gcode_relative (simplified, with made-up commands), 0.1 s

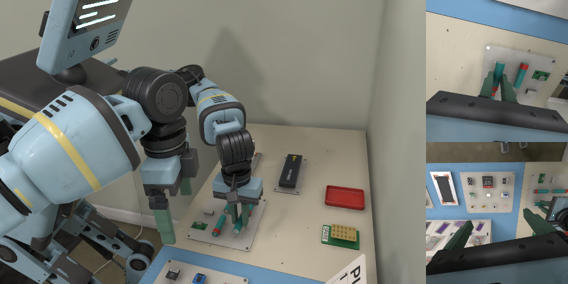R 459 -313 245, 0 0 -100, 0 100 0, 110. L 538 -110 45, 0 -1 -100, -97 25 0, 17. Camera 615 -711 590, -18 87 -47, 98 15 -10

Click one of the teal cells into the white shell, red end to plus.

T2 G91 G1 X0.3 Y15.8 Z12.2 A0.0 B-0.1 C-8.3 S0.0
